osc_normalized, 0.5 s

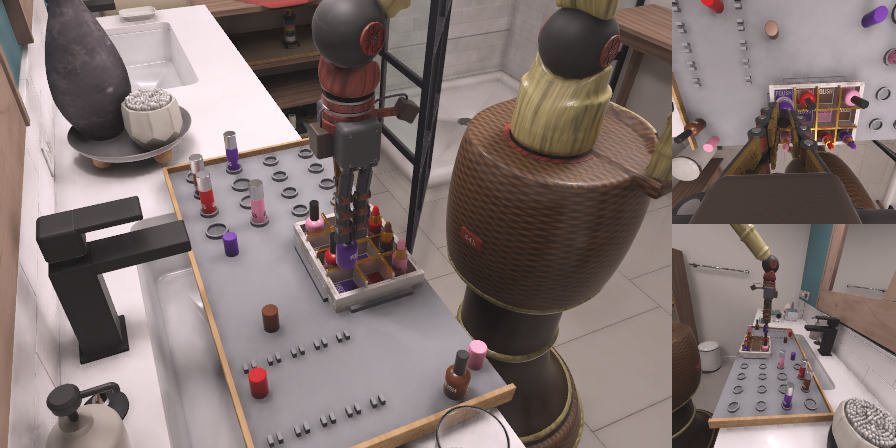R 549 75 163, -1 0 -100, -15 -99 1, 14. Base. Camera 874 585 648, -40 -67 -63, -86 52 0

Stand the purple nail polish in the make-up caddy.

[-0.006, -0.001, -0.083, 0.000, 0.000, 0.000, 0.87, 0.000, 0.000, 0.000]
